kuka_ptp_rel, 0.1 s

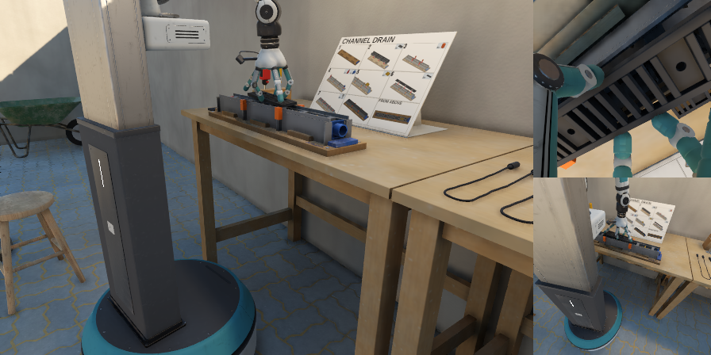R joints 30 25 140 24 13 -41, 364 -152 962, 9 5 -99, 97 -21 8, 58, tips 0 -38 146, 111 -36 131, 21 30 146, -21 30 146, -110 -36 132. Torso joints 823. Base. Camera -463 -1005 1100, 64 69 -34, 73 -69 -1

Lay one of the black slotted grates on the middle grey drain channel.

PTP_REL {A1 0.08, A2 -0.05, A3 0.23, A4 0.31, A5 -0.17, A6 -0.40}
GRIP(43.5)
